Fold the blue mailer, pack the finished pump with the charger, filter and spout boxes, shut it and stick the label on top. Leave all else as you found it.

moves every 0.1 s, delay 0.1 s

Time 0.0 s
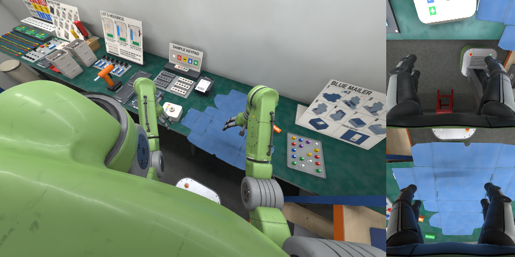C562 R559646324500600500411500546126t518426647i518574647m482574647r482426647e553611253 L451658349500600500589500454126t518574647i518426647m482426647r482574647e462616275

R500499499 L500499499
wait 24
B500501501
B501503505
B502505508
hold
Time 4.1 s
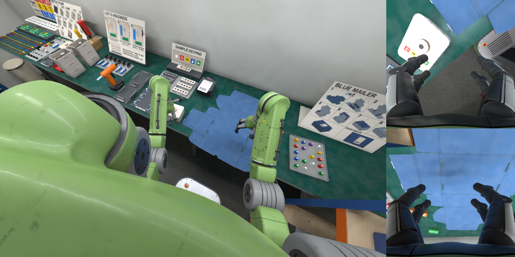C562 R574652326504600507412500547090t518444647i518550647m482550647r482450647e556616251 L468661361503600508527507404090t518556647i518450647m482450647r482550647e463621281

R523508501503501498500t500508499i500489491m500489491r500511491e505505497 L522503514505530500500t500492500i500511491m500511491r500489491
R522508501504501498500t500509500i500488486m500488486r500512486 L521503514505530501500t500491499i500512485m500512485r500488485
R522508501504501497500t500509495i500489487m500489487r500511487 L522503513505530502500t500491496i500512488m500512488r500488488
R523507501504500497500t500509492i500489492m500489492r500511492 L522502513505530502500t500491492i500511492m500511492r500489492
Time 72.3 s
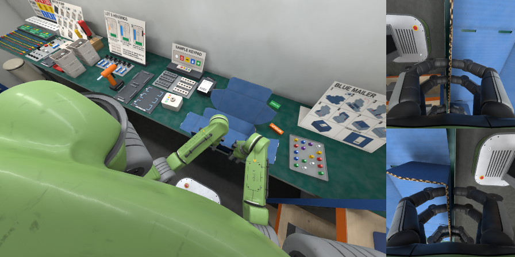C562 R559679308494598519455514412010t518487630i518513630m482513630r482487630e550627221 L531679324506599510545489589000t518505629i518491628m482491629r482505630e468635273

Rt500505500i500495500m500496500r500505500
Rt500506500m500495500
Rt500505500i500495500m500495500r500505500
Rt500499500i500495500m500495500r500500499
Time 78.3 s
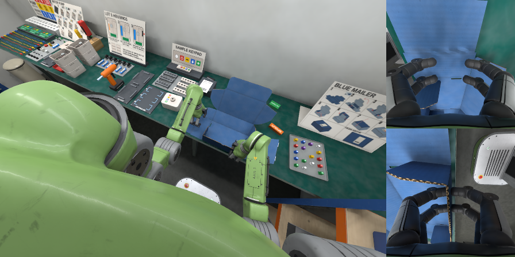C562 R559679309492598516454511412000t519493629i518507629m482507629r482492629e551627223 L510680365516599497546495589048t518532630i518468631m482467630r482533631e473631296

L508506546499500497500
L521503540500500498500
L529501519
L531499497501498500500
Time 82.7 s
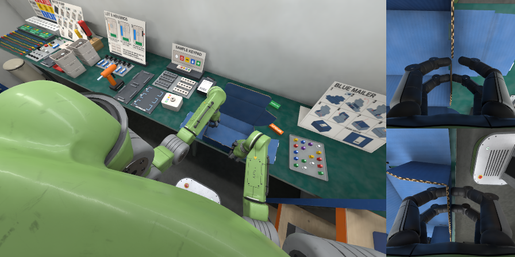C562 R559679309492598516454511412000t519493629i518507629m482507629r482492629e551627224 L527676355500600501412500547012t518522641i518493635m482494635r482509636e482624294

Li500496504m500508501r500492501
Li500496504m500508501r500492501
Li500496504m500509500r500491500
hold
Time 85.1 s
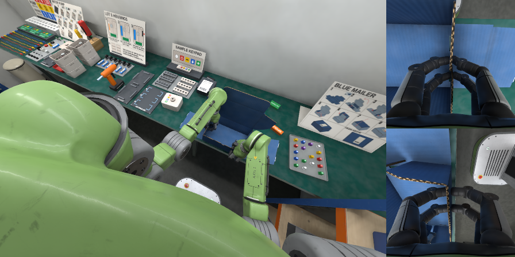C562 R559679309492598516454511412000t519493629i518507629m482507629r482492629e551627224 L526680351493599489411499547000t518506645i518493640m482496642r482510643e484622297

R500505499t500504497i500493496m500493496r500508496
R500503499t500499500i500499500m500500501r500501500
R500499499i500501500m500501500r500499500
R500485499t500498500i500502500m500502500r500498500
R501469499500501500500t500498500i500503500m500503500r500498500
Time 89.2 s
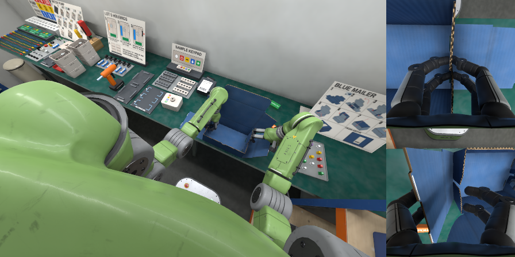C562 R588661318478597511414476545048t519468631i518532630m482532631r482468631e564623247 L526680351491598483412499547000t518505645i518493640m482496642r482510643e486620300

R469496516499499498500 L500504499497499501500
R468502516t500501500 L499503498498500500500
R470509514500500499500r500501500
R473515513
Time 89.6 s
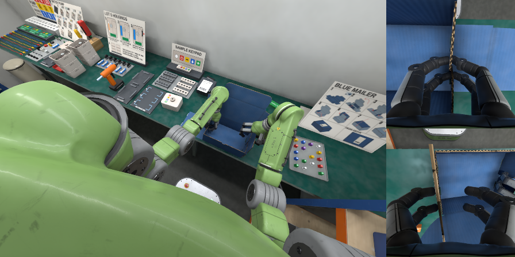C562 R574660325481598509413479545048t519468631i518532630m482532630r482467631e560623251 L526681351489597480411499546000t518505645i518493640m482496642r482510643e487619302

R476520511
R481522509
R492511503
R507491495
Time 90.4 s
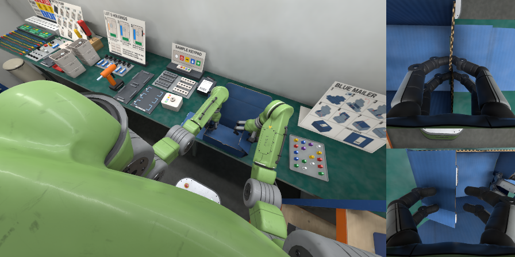C562 R571658326482598510413480545047t519468631i518532630m482532631r482469630e559623251 L526681351489597479411500547000t518505645i518492640m482496642r482510643e487619301

R532475475500500498500t500499500
R532484468501500497500
R533490465502500497500
R534492465502500497500
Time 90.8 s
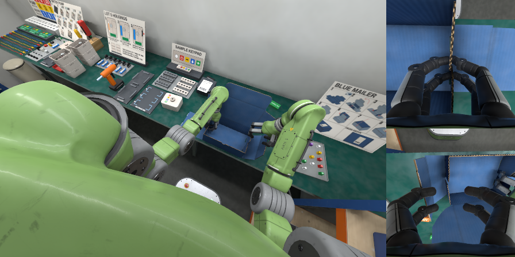C562 R584648316485598511413481545048t519468631i518532630m482532631r482468631e561616245 L526681351489597479411500547000t518505645i518492640m482496642r482510643e487619301

R537495467502500497500
R540500470502500498500
R538503476502500498500
R531504482
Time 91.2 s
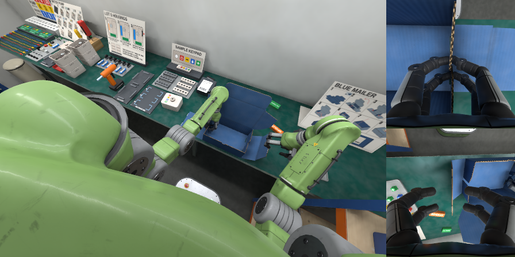C562 R600646302488598516412482544048t519468631i518532630m482532630r482468631e563615238 L526681351489597479411500547000t518505645i518492640m482496642r482510643e487619302

R520503488
R509501494500500499500
hold
hold
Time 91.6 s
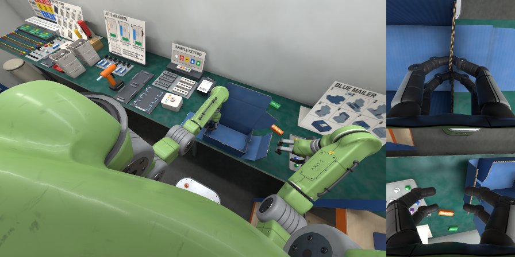C562 R609647297489598517412482544048t519468631i518532630m482532630r482468631e565615237 L526681351489597479411500547000t518505645i518492640m482496642r482510643e487619302

hold
hold
hold
R498499499
hold
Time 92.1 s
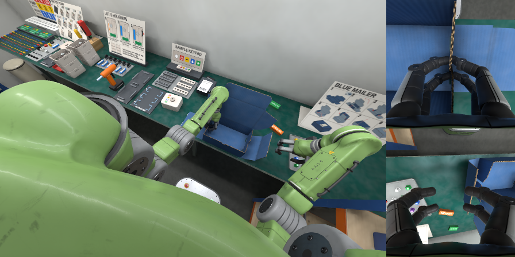C562 R609647297489598517412483544048t519468631i518532630m482532630r482468631e565615237 L526681351489597479411500547000t518505645i518492640m482496642r482510643e487619302

hold
hold
R501513497t500501501i500498500m500498500r500502500e498505497
R503528496t500504500i500494499m500494499r500506499e497514495 Le500501500
R501536498t500501500i500498499m500498499r500502499
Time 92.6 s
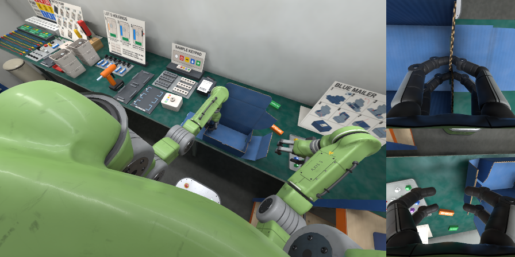C562 R609649296489598517412483544048t519468631i518532630m482531631r482468631e564616236 L526681351489597479412500547000t518505645i518492640m482496642r482510643e487619302

R497536501i500501500m500501500r500499499
R485528507500501500500t500499500r500497500
R473517513499501500500
R465508516498500501500
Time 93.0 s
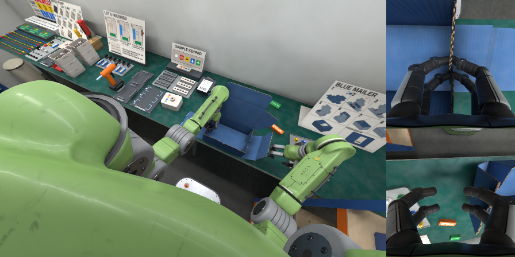C562 R607663297489598516412482544045t519469631i518530630m482530630r482470630e562623235 L526680351489597479412500547000t518505645i518492640m482496642r482510643e487618302

R463503517498500501500
R463501518498500501500
R464501518497500502500
R464502518
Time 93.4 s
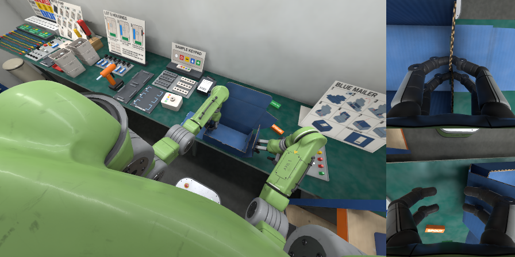C562 R592666305488598513412483545046t519469631i518531630m482531630r482469630e558625235 L526680351489597479412500547000t518505645i518492640m482496642r482510643e487618302

R465505518i500501501
R469514516500500499500
R475523512499500498500
R483528507497500494500e494505501
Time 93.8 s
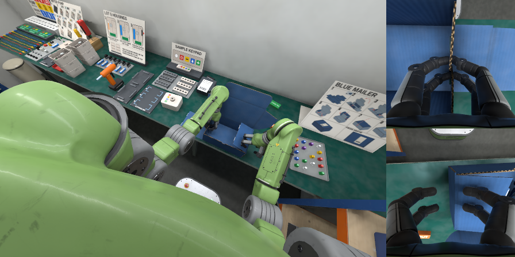C562 R577668313488599511412484545043t519469631i518528628m482530630r482469630e556627238 L526680351489597479411500547000t518505645i518492640m482496642r482510643e487618302

R490527504495500491500i500505504
R496517501497500493500i500503503
hold
Rt500499500i500500501m500499500r500501500 L500503498
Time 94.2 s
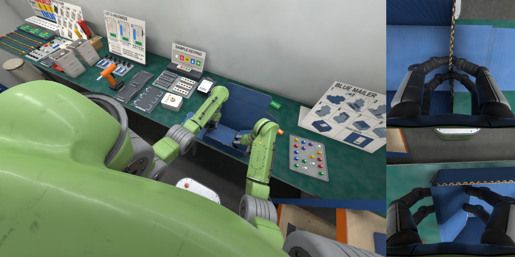C562 R572679315497600505411495546048t519469631i518533631m482531630r482469630e555630239 L526681351489597479412500547000t518505645i518492640m482496642r482510643e487618302

Rt500502500i500494498m500495499r500504499
Rt500503499i500492497m500494498r500506498
R501500499
R502501499499500500500t500504499i500493498m500493499r500506499
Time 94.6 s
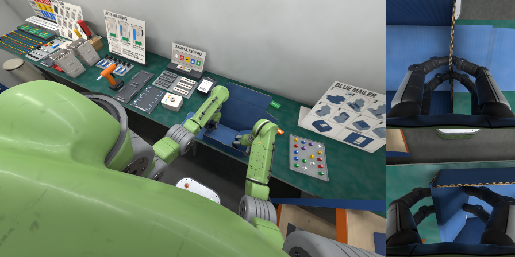C562 R573679315497600505411495546044t519470631i518531631m482529630r482471630e554630238 L526681351489597479412500547000t518505645i518492640m482496642r482510643e487618302

R502501499
R502500499499500499500m500496500
R502500498i500497499m500496499r500504499
R502501498499500499500t500504499i500494499m500494498r500506499
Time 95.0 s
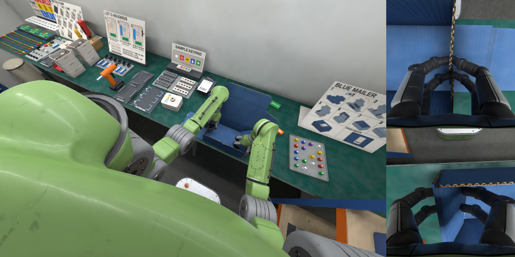C562 R573679315497600504411496546036t519474630i518526629m482525630r482475629e555630239 L526681351489597479412500547000t518505645i518492640m482496642r482510643e487618302

R503501498m500493498r500506499
R503501498499500499500t500504499i500494499m500493498r500506499
Rt500504500i500494499m500493499r500506499
R501500499499500500500t500504499i500493498m500492498r500506498
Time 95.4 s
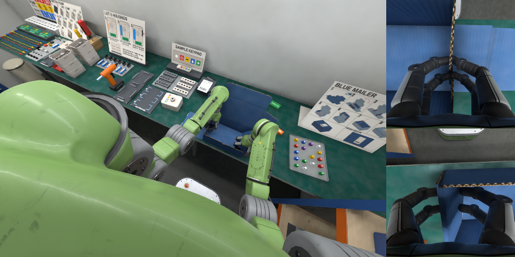C562 R574680314499600503411498546028t519478629i518522629m482522629r482480629e555630239 L526681351489597479412500547000t518505645i518492640m482496642r482510643e487618302

R501500499t500504499i500493498m500492498r500507498
Rt500505499i500492497m500491497r500508498
Rt500505499i500492497m500491497r500509497
Rt500506499i500492498m500491497r500510497 L500500500500500500500
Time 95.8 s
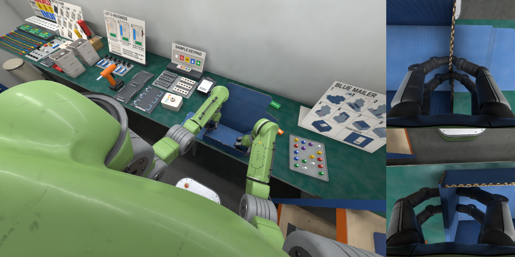C562 R575680314499600502411498546018t519482628i518516628m482516628r482483628e555629239 L526681351489597479412500547000t518505645i518492640m482496642r482510643e487618302

Rt500506498i500493498m500491497r500511496
Ri500494498m500492497 L500500499
Rt500506498i500492497m500490496r500512495
Rt500507497i500491496m500490495r500513494
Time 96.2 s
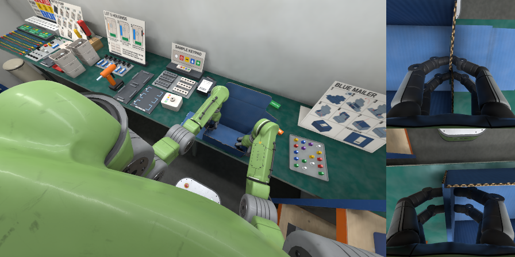C562 R575680314499600502411498546010t519486628i518512628m482512628r482486628e555629239 L526681351488597480412499547000t518505645i518493640m482496642r482510643e487618302

Rt500508497i500490496m500488495r500515494
Rt500507497i500491496r500514493
R500500499t500508496i500490495m500489494r500515492
R501500499499500499500i500489494m500488493r500516491
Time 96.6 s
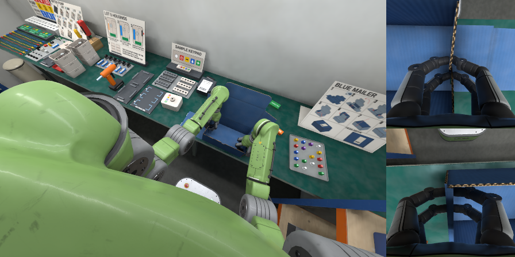C562 R575680313499600502411498546005t519488628i518509628m482509628r482488628e555629239 L526681351488597480412499547000t518505645i518492640m482496642r482510643e487618301

R501501499t500508495i500488493m500487492r500516490
R501501498499500499500t500509495m500486492r500517490
Rt500509494i500487492m500485491r500517489
Ri500486491m500484490r500518488
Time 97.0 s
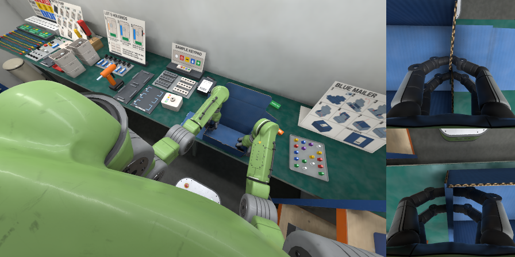C562 R576680313500600501411500546005t519489629i518510628m482510628r482489629e555629239 L526681351489597480412499547000t518505645i518492640m482496642r482510643e487618301

Rt500510494i500485491r500519488
Rt500510493m500483489r500519487
Rt500511493i500484490m500482489r500520487
Rt500511492i500483489m500481488r500521485
R501501498499500500500t500508495i500487493m500486492r500515491
R502502498498500501500t500502499i500496498m500495498r500505498
R503503498496501502500t500499500i500501500m500500501r500499500
R503504497495501502500t500498500m500501500
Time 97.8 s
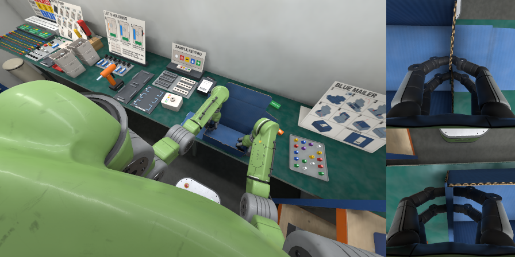C562 R576680313499600499411500546005t519489629i518510628m482510629r482489629e555629240 L526681351489597480412499547000t518505645i518492640m482496642r482510643e487618301

R503505497494500503500t500497500i500502500m500502500r500497501
R502507497491500505500t500497500i500502500m500502499r500497500
R501507497488500506500t500497500i500502500m500502499
R500508497487500507500i500502500
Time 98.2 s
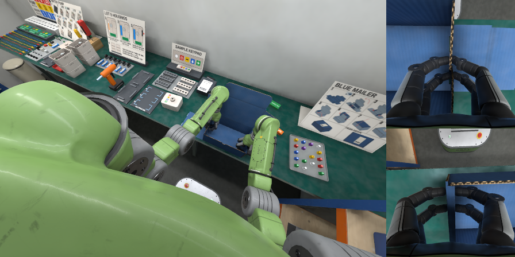C562 R576683312493599487412500547012t519486629i518513629m482514629r482486629e557627245 L526681351488597480412499547000t518505645i518492640m482496642r482510643e487618301

R500508498488500507500r500499500
R500508498492500504500
R500507499496500502500i500500499
R500507498498500501500m500499500
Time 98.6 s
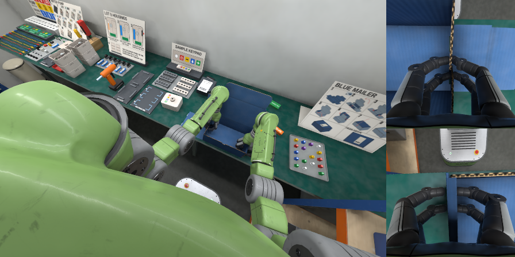C562 R576686311486595472411500546015t519484629i518515629m482515628r482485629e561623254 L526681350488597480412499547000t518505645i518492640m482496642r482510643e487618301

R500507499499500501500i500499500
R500507499i500499500
R500508498499500500500
hold
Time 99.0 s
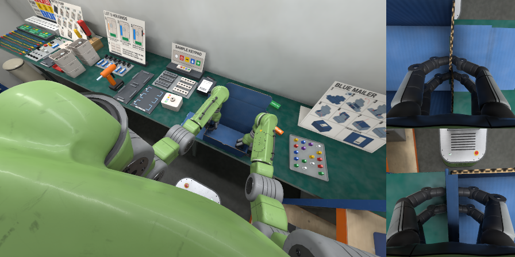C562 R576688311485595472412500547014t519484629i518515628m482515628r482485629e561624256 L526681351489597480412499547000t518505645i518492640m482496642r482510643e487618302

Rm500499500
Rm500498500
Ri500499500
Rt500503502i500499502m500502502r500501502
R500507497t500500502i500502502m500501502r500499502
Rt500504499i500495498m500494498r500506498
Rt500509494i500485492m500485493r500515491
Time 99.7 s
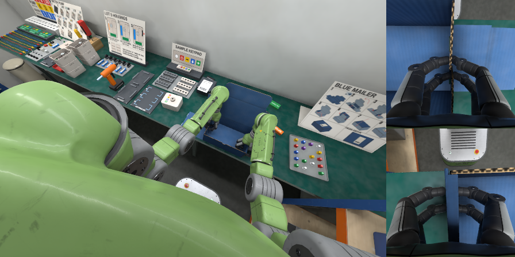C562 R577688312485595473412500547013t519486630i518515630m482514629r482485630e562624256 L526681351489597480412499547000t518505645i518492640m482496642r482510643e488618302

Rt500515490i500478485m500478487r500522485
Rt500510494i500482488m500481489r500516490
Rt499505497i500487492m500487492r500510494
Rt499502499i500491495m500490495r500507496
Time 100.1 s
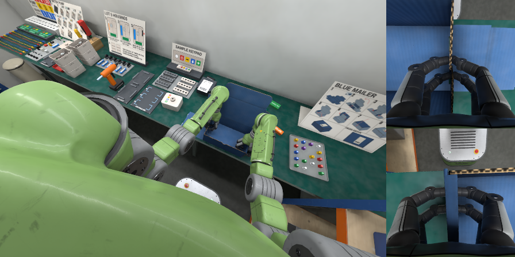C562 R577688312485595473412499547005t518491627i518512629m482512628r482491627e562624256 L526681351489597480412499547000t518505645i518492640m482496642r482510643e488618302

R500506497496500501500i500492495m500491495r500506496
Rt500501499i500493496m500492496r500504497
Rt501500500i500494497m500494497r500503498
Ri500495497
Rt500500501i500496498m500495498r500502499
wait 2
R501508496i500497498m500497498
R501509496i500499500m500499500r500501500
R500510496t500499500i500501500m500501500r500499500
Rt500498500i500501500r500498500
R500511496t500497500i500502500m500502501r500497500
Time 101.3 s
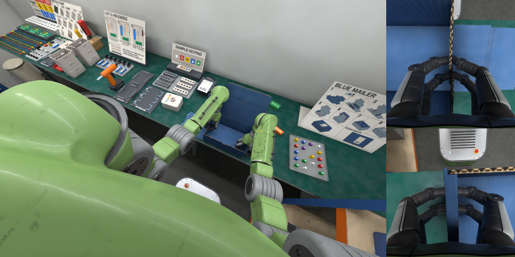C562 R577688312485595473412499547007t518489629i518512629m482513628r482490628e562624256 L526681351489597480412499547000t518505645i518492640m482496642r482510643e488618302

R500512496t500497500i500502500m500502501r500497500
Rm500502501
Rm500503501
hold
